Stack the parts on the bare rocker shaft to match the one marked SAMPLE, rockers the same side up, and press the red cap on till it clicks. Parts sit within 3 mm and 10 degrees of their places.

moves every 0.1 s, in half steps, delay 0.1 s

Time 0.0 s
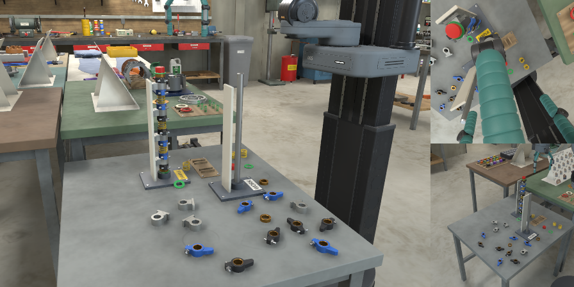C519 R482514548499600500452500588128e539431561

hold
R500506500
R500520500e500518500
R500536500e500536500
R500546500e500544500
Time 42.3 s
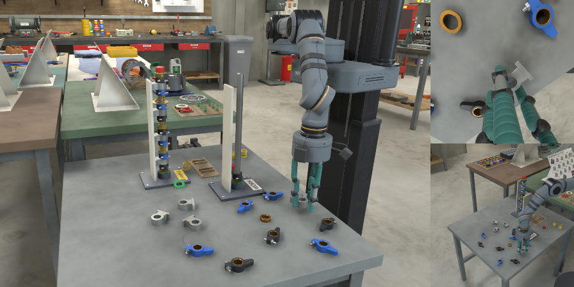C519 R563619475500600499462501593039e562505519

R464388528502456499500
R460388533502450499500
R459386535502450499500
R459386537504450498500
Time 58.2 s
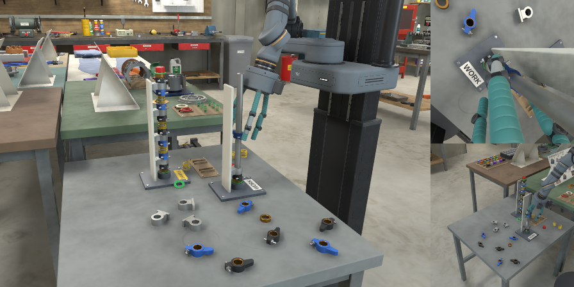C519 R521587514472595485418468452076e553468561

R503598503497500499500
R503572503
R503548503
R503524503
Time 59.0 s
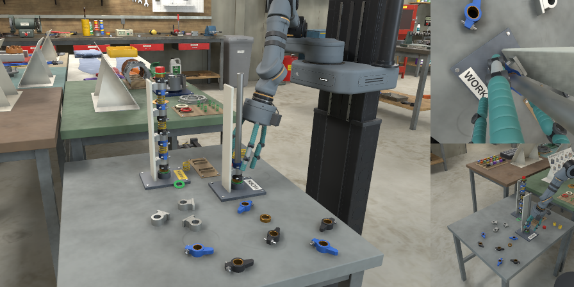C519 R521608514472595483418467453076e553489557

hold
R498500501
hold
hold
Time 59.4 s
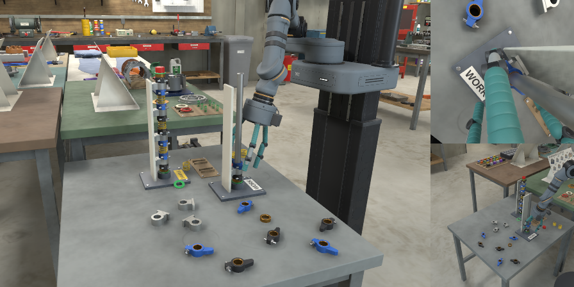C519 R522608514472595484418468452096e552489557

R504486505501502497500
R514462512504502494500
R527456523506504489500
R544470536509508485500
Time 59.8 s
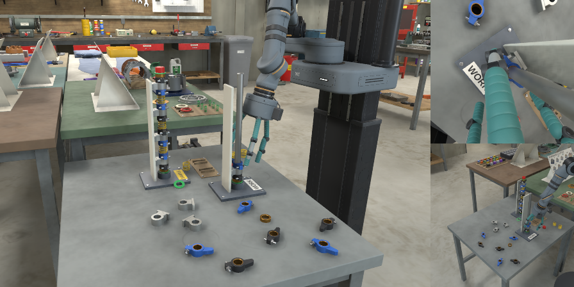C519 R524603516475596485417471452096e552484557

R541478539510526483460
R521476534508554483460e489466494
R507482543508558477460e468474501
R506494565510538467460e442478508
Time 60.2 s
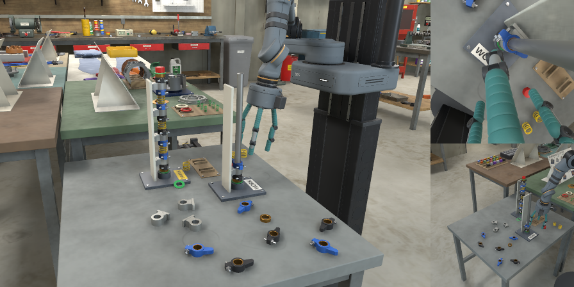C519 R531598524485599496404484476088e551474556

R502510591508514464461
R499528614505492467500
R495534629505474472500
R490534633506462478500
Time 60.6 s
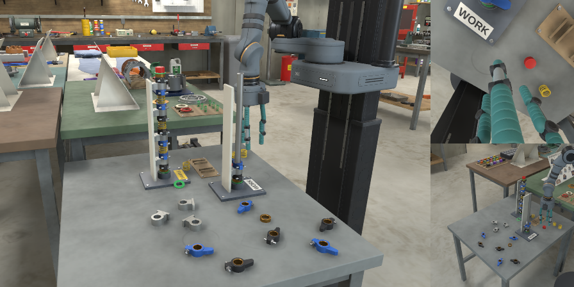C519 R530601546509600502402509481054e538472561

R491536630504458485500
R495538624502458490500
R498534607501464497500
R506530585501474502500
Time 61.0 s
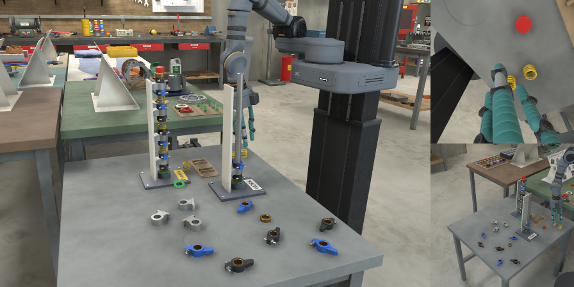C519 R528609574517598508414519453045e526479575

R507520551500484504500
R504508520
Re507502501
hold
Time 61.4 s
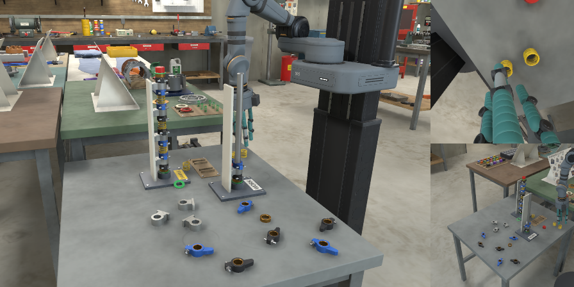C519 R529613583514599509419517444045e525482581

R500500500
R501512502
R505532502
R507544501
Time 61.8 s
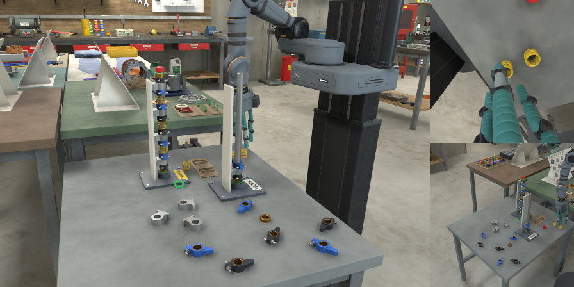C519 R529615583514599510419517444045e525483581

R505542502
R503532503
R503522501
R503512501500500500483
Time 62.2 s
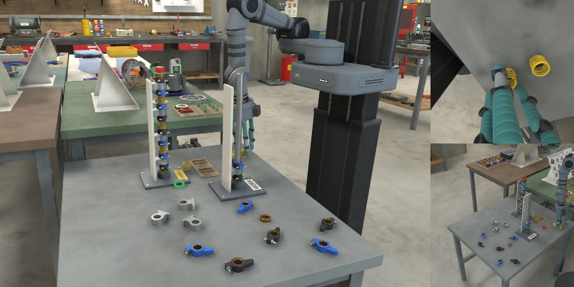C519 R531623584514598510419518444045e523491579

hold
hold
hold
hold
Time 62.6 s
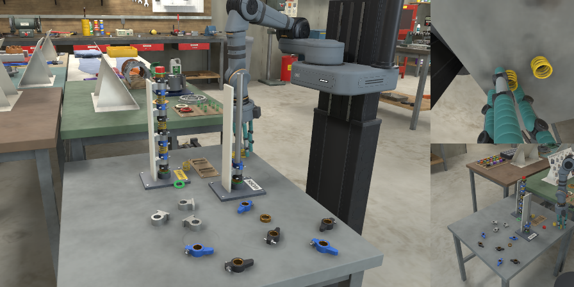C519 R531624584514598510419517444032e523493579

hold
R499484498500500500493
R498454496
R497424482500504500500
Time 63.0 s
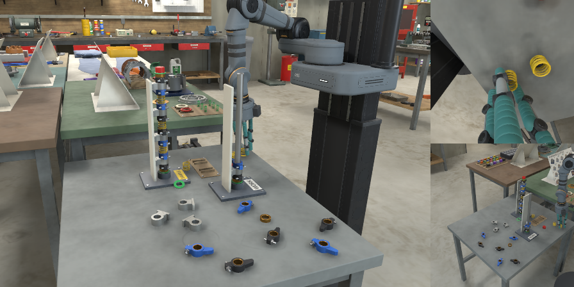C519 R530621584514598510419517444031e523491579

R495406459500508500500
R493396438502508499500
R489394429502510499500
R488396427500512500500
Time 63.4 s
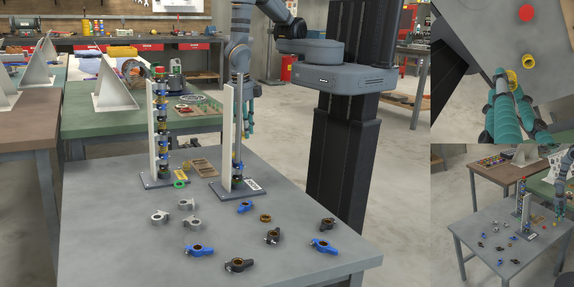C519 R529600573514599509416516449031e530473579

R488396427500512500500
R488396427500510500500
R487396425501510502500
R487396425499510503500
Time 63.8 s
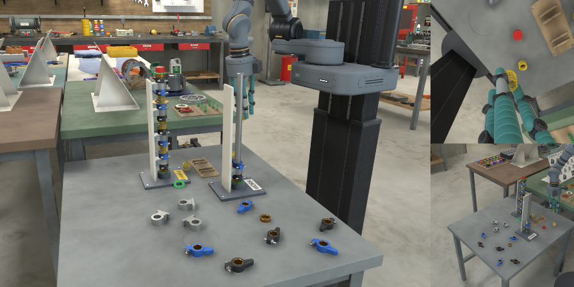C519 R527576558514599507412515456031e538458579

R488394427498510501500
R487392429500510500500
R488392431502508499500
R484394428502506499500
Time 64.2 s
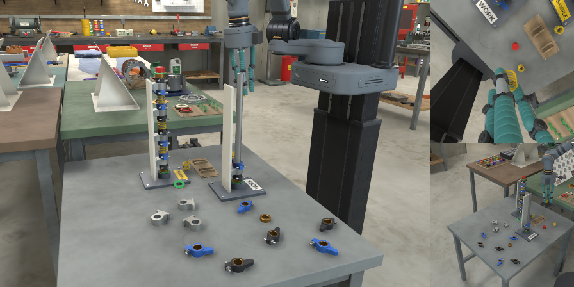C519 R524552542513599505408514462031e544450580

R481396425501504497500
R476410419503504497500
R471430412503504497500
R473458412
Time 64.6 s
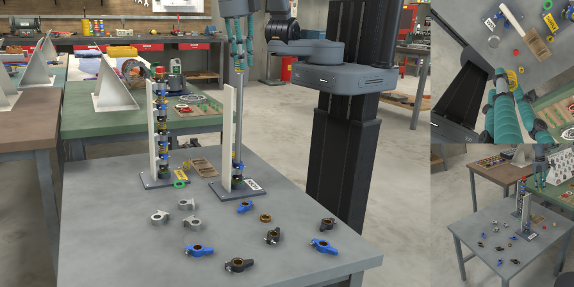C519 R520531526515599506407516466031e543449571

R481486421500502500500
R490500448500502500500
R497502477
hold
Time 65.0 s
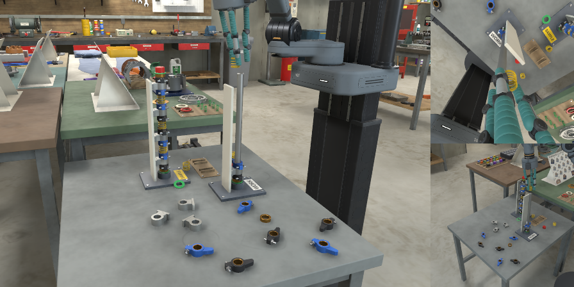C519 R516527512516598507407518467031e538454556

hold
hold
R499500498
hold
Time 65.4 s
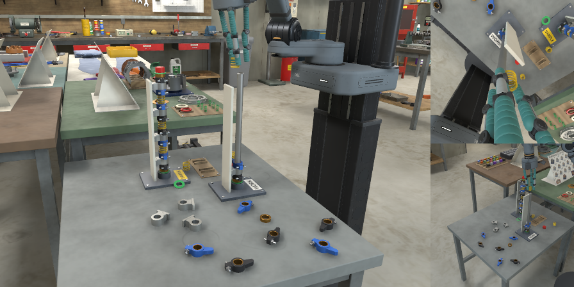C519 R516527512516599506407517467031e537454556

hold
hold
hold
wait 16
R512506502
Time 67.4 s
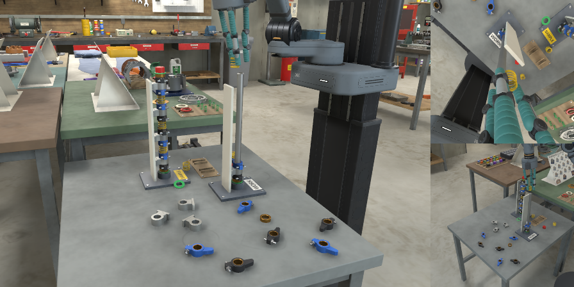C519 R516527512516599506407517467031e537455556

R522510501
R520510502500502500500
R514510503
R505512502
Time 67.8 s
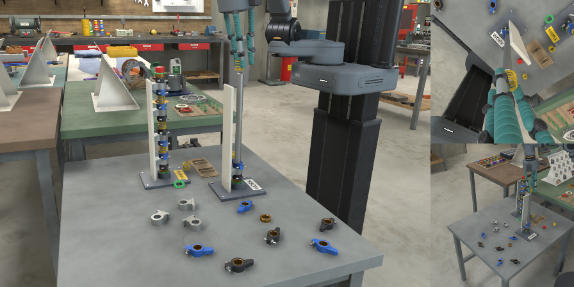C519 R520530512516599506407517468031e539454557

R503514501
R500518500e493508503
R500526500
R500536500498500501500
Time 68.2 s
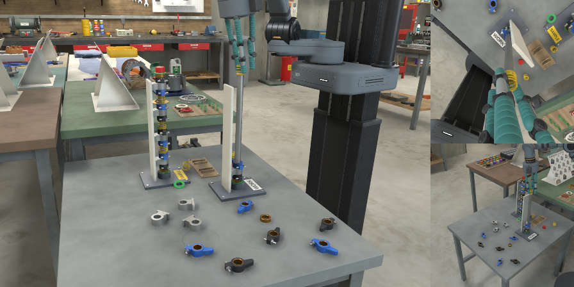C519 R520533512516598506407517468031e539454557

R500544500497500503500
R500538500494500516500
R503526501490500528500
R503524501487498536500
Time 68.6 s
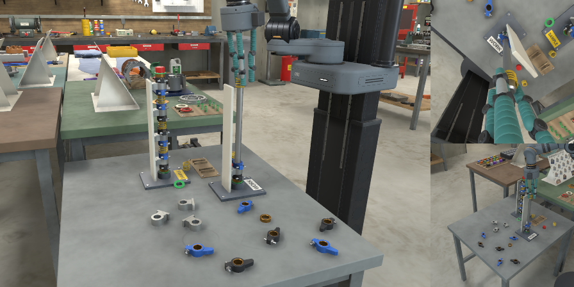C519 R520542512508600503406509468031e540455559

R500534500488498533500
R498544501489500531500
R498548501489500531504
R500554500489500531500
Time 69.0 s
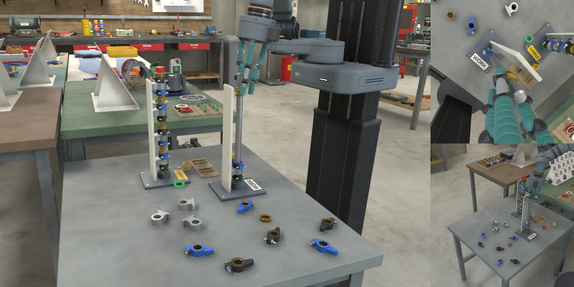C519 R521550512481598494407480468030e550452567

R500564500490500526500
R500588500494500516500
R500612500497500503500e501562462
R499624498
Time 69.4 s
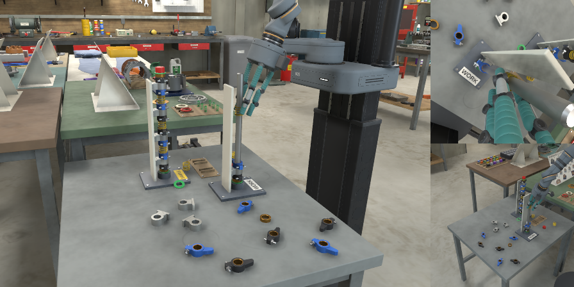C519 R521567512464593489413462469030e556457564

R500620500
R500608500
R500592500
R500568500
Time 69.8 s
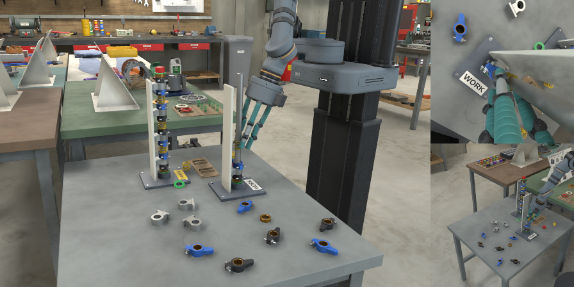C519 R521593512465593489412464469030e554474554

R499544498
R500522500
hold
hold
